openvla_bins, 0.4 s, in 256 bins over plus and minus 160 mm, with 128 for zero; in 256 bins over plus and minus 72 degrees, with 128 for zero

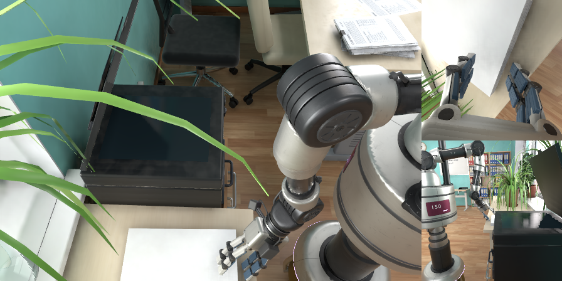R 64 317 845, -51 72 47, 85 34 41, 67. Camera 1061, 0 -60 -80

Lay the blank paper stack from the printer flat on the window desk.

133 128 128 128 130 127 150
